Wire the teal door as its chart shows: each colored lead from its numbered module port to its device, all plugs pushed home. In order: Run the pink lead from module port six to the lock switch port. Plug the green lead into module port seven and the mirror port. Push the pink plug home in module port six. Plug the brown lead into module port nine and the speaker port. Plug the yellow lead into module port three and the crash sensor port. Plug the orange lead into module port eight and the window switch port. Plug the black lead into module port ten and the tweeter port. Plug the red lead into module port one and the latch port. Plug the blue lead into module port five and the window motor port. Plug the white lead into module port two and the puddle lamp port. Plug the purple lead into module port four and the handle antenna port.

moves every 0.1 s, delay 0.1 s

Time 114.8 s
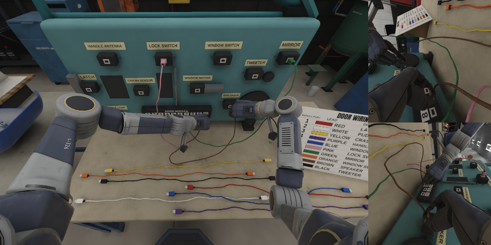C549 R561626372499571571400500498004t517532625i517559626m507545563r489543556l478542551e578621273 L521645371498570571400499498004t515468624i516441626m506455563r490458556l478459551e434568310 E500548

R496497506501496495500 L499499506500504500500
R497498508 L499498508
R498499508 L499499508
R499499508 L499499508
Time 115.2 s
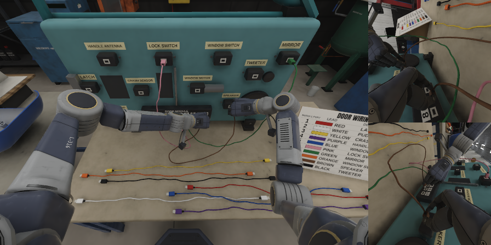C549 R560625376499570571400504495004t517532625i517559626m507545563r489543556l478542551e579619276 L521645375501570571400499502004t515468624i516441626m506455563r490458556l478459551e436565310 E500548

R499499507 L500499508
R499499507500500499500 L500499508
R499499507 L499499507
L499499504500500500500
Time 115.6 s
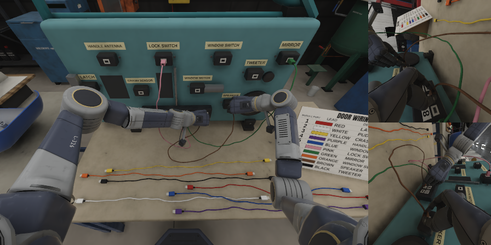C549 R560625379500571571400505494004t518532625i517559626m507545563r489543556l478542551e579617279 L522645378501570571400499502004t516468624i516442626m506455563r490458556l478459551e440563311 E500548

hold
L498501503
hold
hold
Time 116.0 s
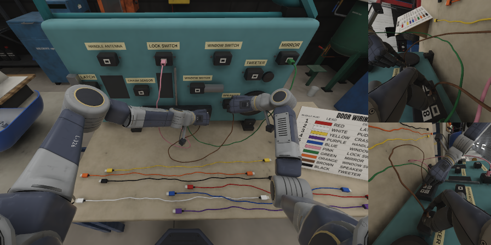C549 R560625380500571571400505494004t518532625i517559626m507545563r489543556l478542551e579617280 L522645379501571571400499502004t517468624i516441626m506455563r490458556l478459551e440563312 E500548

hold
Lt499484495r500499499
hold
R500500502t501524491i503476490 L498500503500501501500t500477492i504523490r500499500
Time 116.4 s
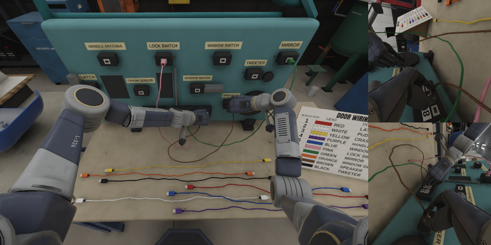C549 R560625380500571571400505495004t518532625i517559626m507545563r489543556l478542551e579617280 L522645379501571571400499502004t517468624i516441626m506455563r490457556l478459551e440563312 E500548

R500500502501499501500t502530487i504470485 L498500503498503502500t501471488i506529486
R501500503502498501500i506469485 L497497505497503502500t501470487i505529485
R501501506 L497497507i504530485
R501501508t501530487 L497499508500501501500
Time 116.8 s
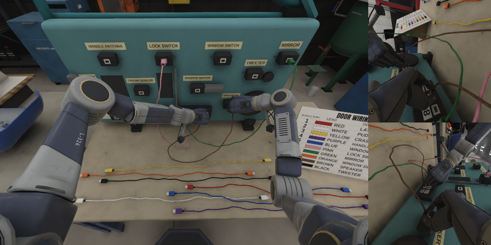C549 R559625381497570571400504492003t519534624i516559626m507545563r489543556l478542551e579616281 L521644380502573568400497506003t517467624i516442626m506455563r490457556l478459551e446556312 E500548

R501500510 L496500510
R501501511 L496500511
R502501511t499528487i506468484 L497501511
L497501511
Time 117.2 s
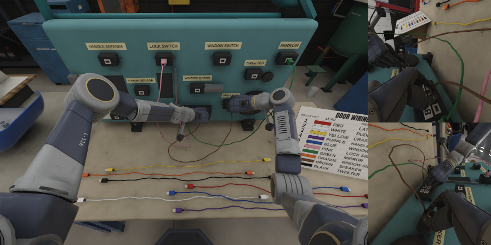C549 R559625383497570571400504492003t520534624i516559626m507545563r489543556l478542551e579615283 L521644382503573568400497507003t518467624i517441626m506455563r490457556l478459551e448555314 E500548

R502502510501501498500 L496502510501499502500
R502502509
R502501507501501500500 Lt498472488
R501501507501501502500 L497501507500499499500
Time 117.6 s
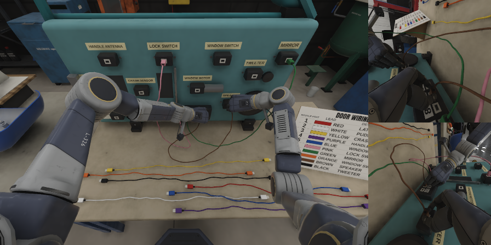C549 R560625383498570571400505492003t519534624i517559626m507545563r489543556l478542551e579615283 L521645382502573568400496507003t518466624i517441626m506455563r490457556l478459551e449555313 E500548

L497500507
R500500507
L498500507501499500500
hold
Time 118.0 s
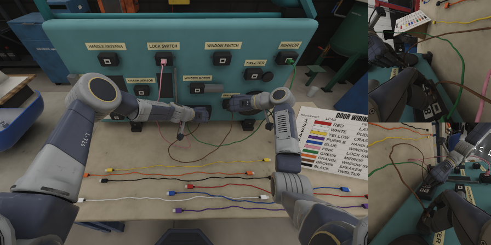C549 R560625383497570571400504492003t519534624i517559626m507545563r489543556l478542551e579615283 L521644382502573568400497507003t517467624i517441626m506455563r490457556l478459551e449555313 E500548

L497500507
hold
R500500505 L497500506
R500499502 L498500502
R500499499 L499500499
R499498497 L499500497
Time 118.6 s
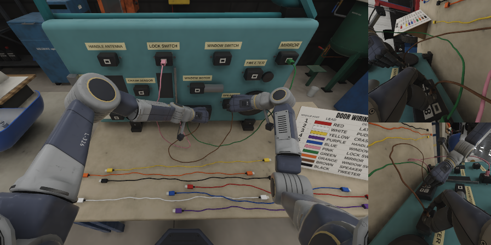C549 R560625382497570571400504492003t519534624i517559626m507545563r489543556l478542551e579616281 L521644381502573568400497506003t517467624i516441626m506455563r490457556l478459551e447555312 E500548

R499498497 L499499496
R499498497
Rt501529487
hold
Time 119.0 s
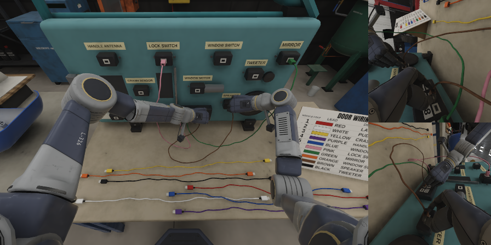C549 R560625380497570572400504493003t518533624i516559626m507545563r489543556l478542551e579616279 L521644379502573568400497506003t516466624i516441626m506455563r490457556l478459551e446555311 E500548

Li506531484
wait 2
R499498499 L500499498
R499498500t502525490i504473487 L500499500t500476491i505527487
R500499501t501511497i502488496 L499499501t500489497i502512496
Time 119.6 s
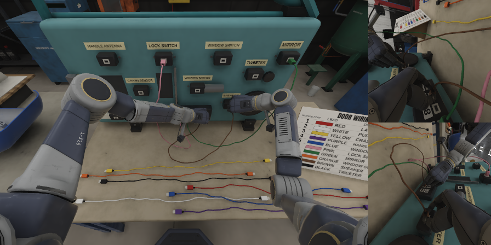C549 R560625380497570572400504493004t517533624i516559626m507545563r489543556l478542551e579616279 L521644379502573568400497506003t516467624i516441626m506455563r490457556l478459551e446555311 E500548

Rt500499500i500501500 L499500501t500501500i500499500
R500500501t499498500i499502500 L499500501t500501500i500498500
Rt499497500i499503500 Lt499502500i499497500
R499499499t499496500i499503500 L499499500t499502500i499497500
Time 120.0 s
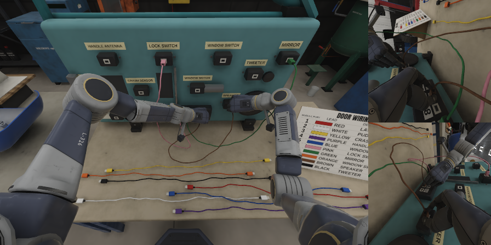C549 R560625381497569572400504493007t518531624i516561626m507545563r489543556l478542551e579616280 L521644380502573569400497506007t516469624i516439626m506455563r490457556l478459551e447556312 E500548

R499497496t499496500i499505499m500500503r500500503l501499503 L499498497
R500494490t498499500i499503499m500499504r500499504l500499503 L499494490
R500491483m500499508r500498507l501498506 L499490482t500499500m500501504r500501502l500500502
R499488471l500499504 L499489471r500502506l500501503
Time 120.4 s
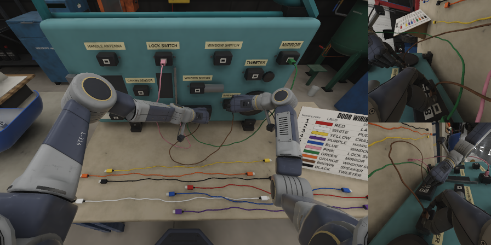C549 R560624379498570572400504493012t516528624i515566625m507544566r490542559l478540554e579617278 L521643378502573568400497506010t515471624i515436626m506455563r490457556l478459551e443554311 E500548

R499488461r500501503l500500502 L499489461t499500500m500502505r500501505l501502506
R499489453m500500502r500500502l500500502 L500489453m500500506l500501504
R500490448m500500502l501499503 L500489448r500500502l500500502
R501490446499501500500i500499500m500500502r500499502 L500490446500499500500m500499504r500500502l500500502
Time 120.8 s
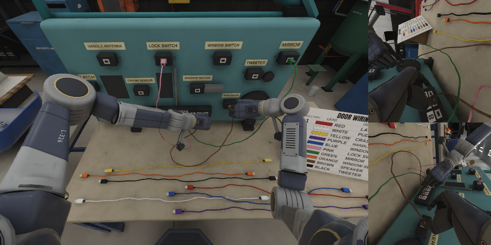C549 R560619361498569572400504493011t516528624i515566625m507543572r490541564l478539558e577625267 L522638360502573569400497506008t515470624i515436626m506457570r490459562l478460556e430557309 E500548

R500491446499502500500t500498500i500501500m499500502l501500501 L500490446500497500500t500502500i500499499r500500502e485510496
R500492448499507500500 L499491449500492500500t500503500i500497499m500500502r500500502e493513498
R500493451499512500500 L498492451500488500500m500500502l501500501e502517500
R501495457500515500500 L496493457501484501500r500501501l501500501e511518503
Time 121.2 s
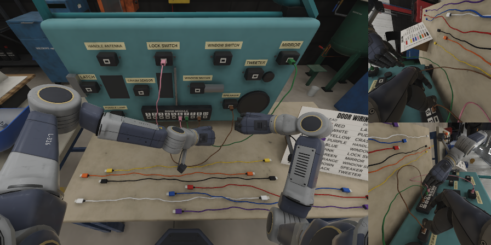C549 R561615339503569572400504501013t515527624i515567625m506543574r490540566l479539559e570631253 L521634338497573569400497498012t515472624i515434625m506457573r490459564l478461558e426563308 E500548

R502497463500517501500 L494494463501482501500r500501501
R503499469500519501500 L490497469501481500500l500500501
R504501475500519500500 L485499475501481500500r500500501
R506504481500518500500 L480501480500481501500
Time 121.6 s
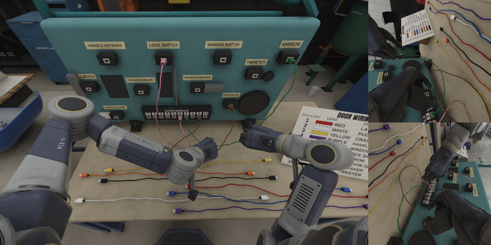C549 R563613324521569569404503527014t515526624i515567625m506543574r490540566l479539559e559635241 L517631323479572566404498472013t515473624i515433625m506457574r490460565l479461559e433572309 E500548

R508507485500518500500 L475503484500480501500e511515499
R511510488500519501500 L469505487501480501500e504513498
R513512490500519501500 L463507490501481501500e496513496
R515515493500518500500 L456509492501481501500e486513494
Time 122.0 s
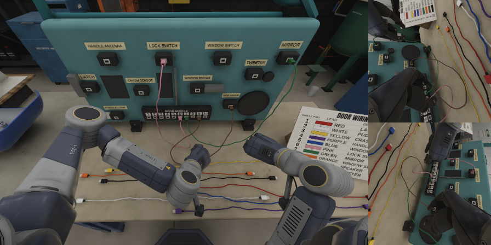C549 R568618318539570560415502553014t515526624i515567625m506543574r490540566l479539559e547634228 L505634316461572558416498446013t515473624i515433625m506457574r490459566l479461560e434579308 E500548

R516517497500517500500 L452510494501482501500e479511492
R518519499500516500500 L450511496500483501500e473507490
R519520500501516500500 L449512497500484500500e469504488
R519520501501515500500 L449512498501485500500e466502486
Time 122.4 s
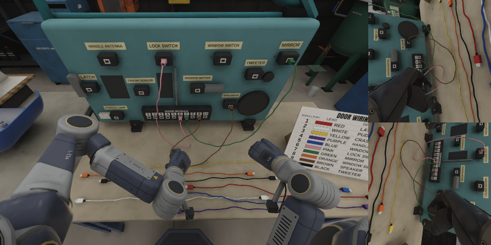C549 R576626317552570549431501572014t515526624i515567625m506543574r490540566l479539559e539631220 L484638314447572546433498426013t515473624i515433625m506457574r490459566l479461560e423582304 E500548

R519521502500514500500 L449512499501485501500e465499485
R520521504500513500500 L449512500500486501500e465495483
R520521505501513500500 L449513501500487500500e463490481
R520522506501513500500 L449513502500487500500
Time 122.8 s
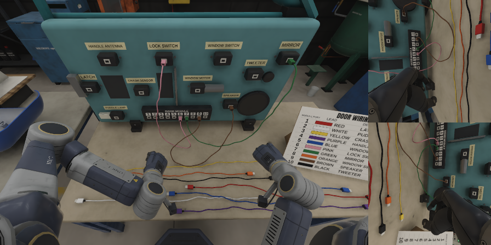C549 R585635318561570537448501585014t515526624i515567625m506543574r490540566l479539559e537630218 L461643313439571534450499413013t515473624i515433625m506457574r490459566l479461560e407580296 E500548

R520523508500512500500 L449514503500487501500
R520523510500512500500 L450515504500487501500e472489478
R520524512501513500500 L451516505500487500500e474489477
R521525516501514500500 L452517508501486500500e478493478
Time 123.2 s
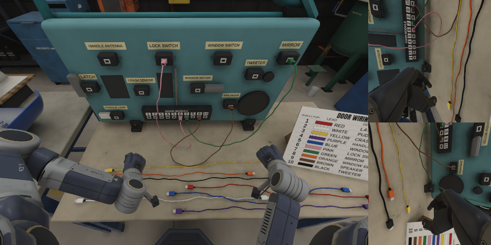C549 R594645322567570525465500594014t515526624i515567625m506543574r490540566l479539559e539632221 L438650314433571521468498405013t515473624i515433625m506457574r490459566l479461560e394575286 E500548

R520526520500514500500 L453518510501485500500e478504471
R518527524500515500500 L458520513500485500500e484512473
R515526527501515500500 L465520515500485500500
R512520525501513500500 L475516513501487500500
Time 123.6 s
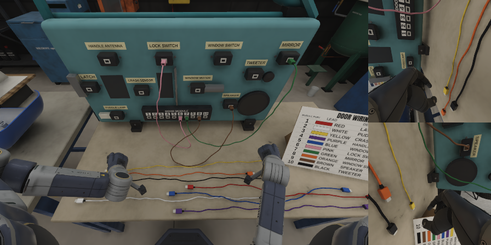C549 R603657331571570509487500599014t515526624i515567625m506543574r490540566l479539559e550634230 L419659319430571506490499400013t515473624i515433625m506457574r490459566l479461560e388578276 E500548

R508514519501509501500 L485511510501491500500
R504507510501505501500 L493506505500495500500
hold
hold
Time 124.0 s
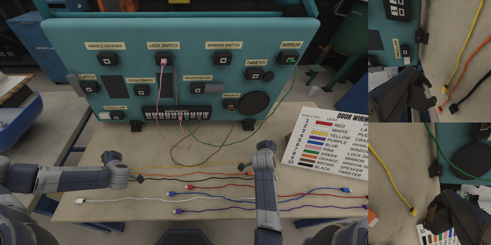C549 R605662337571571502498499600014t515526624i515567625m506543574r490540566l479539559e556635235 L412663322430571498502499400013t515473624i515433625m506457574r490459566l479461560e388581275 E500548

hold
hold
L501499500
hold
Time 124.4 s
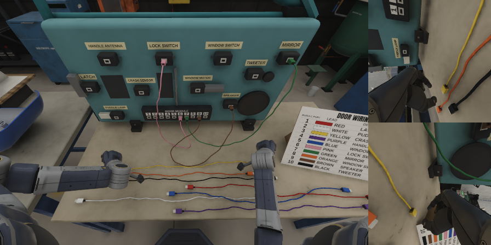C549 R605662337571571502498499600014t515526624i515567625m506543574r490540566l479539559e556635235 L413663322430571498502499400013t515473624i515433625m506457574r490459566l479461560e388581275 E500548

L501499500
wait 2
R500507498499498500500 L501506500501498500500
R499515498499496500500 L501513500501496500500
R498520498500496500500 L501519500501495500500
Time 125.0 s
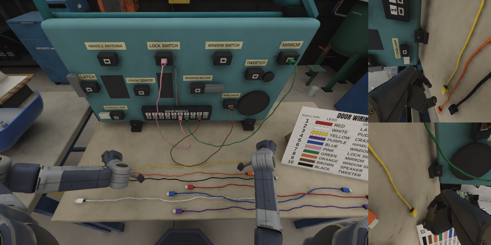C549 R605665337571571502496500600014t515526624i515567625m506543574r490540566l479539559e555635234 L413665323430571497504500400013t515473624i515433625m506457574r490459566l479461560e389584276 E500548

R498522498500497500500 L500521500501496500500
R499518498500498500500 L500518500
R501512499 L501511499
L501505499500500500500
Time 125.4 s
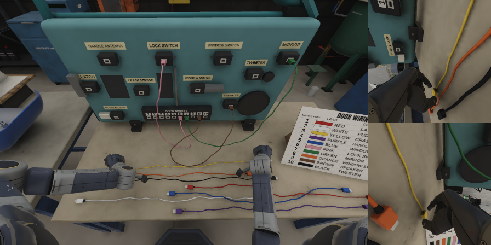C549 R605673337571571505492500600014t515526624i515567625m506543574r490540566l479539559e554635233 L413673323430571494509500400013t515473624i515433625m506457574r490459566l479461560e392590276 E500548

hold
Le500503498
R500500499t500504500i500496500 Lt501497500i500503500
Rt500505500i500495500 L500500499t501496500i500504500
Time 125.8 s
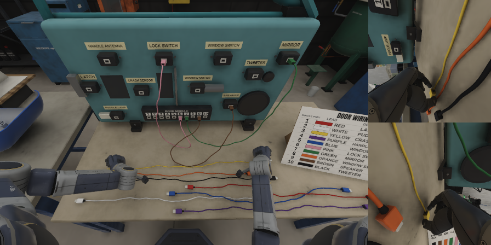C549 R605673337571571505492500600014t515527624i515567625m506543574r490540566l479539559e554635233 L413674323430571494509500400013t514473624i515433625m506457574r490459566l479461560e392590275 E500548

R500500499i500495500 Lt501496500
Rt499504500i500495500 L500501499t500496500i500504500
Rt499503500i500495500 Lt500496500i500504500
Rt500499500i500499500 Lt501496500i501504500
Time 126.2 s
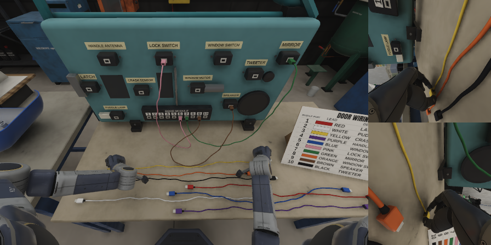C549 R605674337571571505492500600006t515531624i516561626m506543574r490540566l479539559e553635233 L413674323430571494509500400007t514470624i515438625m506457574r490459566l479461560e392591275 E500548

Rt501506498i501493497m500500499 Lt501495500i500504500
Rt502513496i502487495m500500497r500500497l500500498 Lt502495499i501504499
Rt502518494i503484494l501500497 Lt502488497i501511497m500500498r500500498l500500498
Rm500500497r500500497 Lt503481494i503517494m500500497r500500497
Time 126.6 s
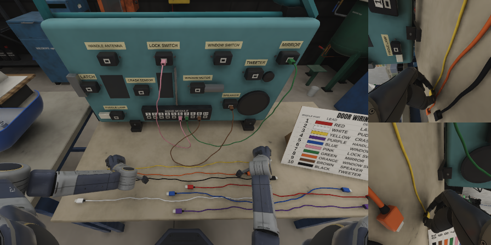C549 R605674337571571505492500600004t515532624i516559625m506543572r490540564l479539558e553635233 L413674323430571494509500400005t513469625i516440626m506457574r490459566l479461560e392591275 E500548

Rm500500497r500500497l501501497 Lt503481494i503518494m500500497r500500497l501500497
Rm500500497 Lm500500497r500500497
Rt502516495m500500497r500500497l500500498 Lm500500497r500500497l501499498
Rm500500497r500501497l500500498 Lt503481494m500500497r500500497l501500498
